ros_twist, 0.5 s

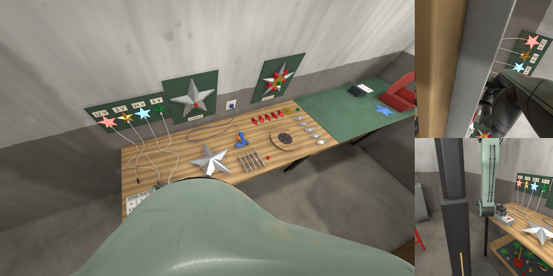R 356 163 61, 41 -85 -34, 91 41 7, 0, tips 16 43 128, 25 66 131, 8 54 76, -13 51 67. Base. Camera 98 -13 916, 56 -9 -82, -17 -99 0

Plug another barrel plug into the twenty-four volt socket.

twist: {linear: {x: -0.005, y: 0.017, z: 0.027}, angular: {x: 0.00, y: 0.00, z: 0.00}}
gripper: {position: 0.012}
thumb: {thumb_x: -0.005, thumb_y: -0.066, thumb_z: 0.032}
index: {index_x: -0.015, index_y: 0.075, index_z: 0.033}
middle: {middle_x: 0.000, middle_y: -0.002, middle_z: 0.028}
ring: {ring_x: 0.000, ring_y: -0.006, ring_z: 0.026}
cmd_vel: {linear: {x: 0.000, y: 0.000}, angular: {z: 0.000}}
